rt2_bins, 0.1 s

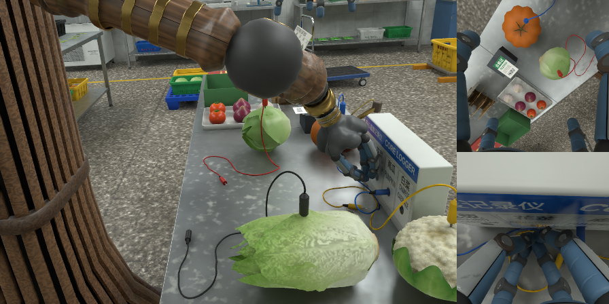R 759 44 74, 53 5 -85, -53 -76 -38, 0, tips 0 -8 180, 14 -1 181, 0 10 180, -14 0 182. L 665 385 456, 0 0 -100, 0 -100 0, 195, tips 0 110 179, 110 0 179, 0 -110 179, -110 0 179. Camera 478 -913 571, -7 91 -41, 100 5 -5

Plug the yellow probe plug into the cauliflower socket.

0 129 128 128 128 128 128 255 128 129 127 128 128 127 128 127 127 129 128 126 128 128 128 128 128 128 0 128 128 128 128 128 128 128 128 128 128 128 128
